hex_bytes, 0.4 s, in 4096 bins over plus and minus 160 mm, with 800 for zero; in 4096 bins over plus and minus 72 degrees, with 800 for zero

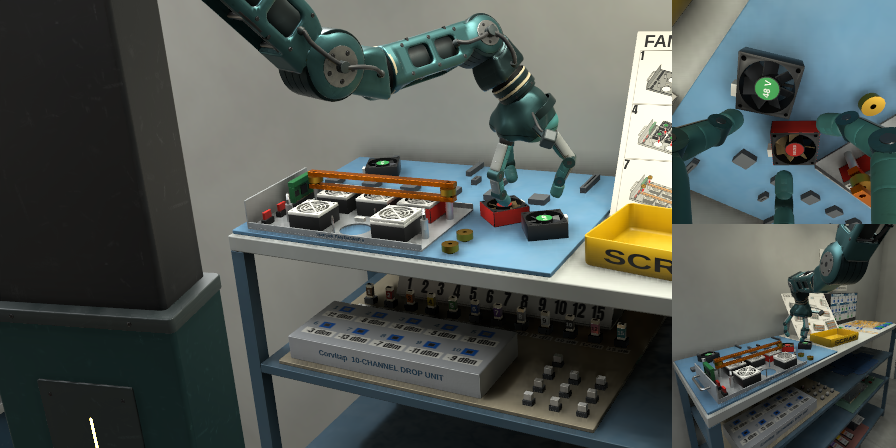R 235 490 1405, -2 99 17, -95 -7 30, 73, tips 0 -50 152, 36 21 152, -36 21 151. Base. Camera 1444, -4 35 94, 99 11 0

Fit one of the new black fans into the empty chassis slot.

8556DB7DE7E278D91976F80083D80B7F680380480E801803800800800
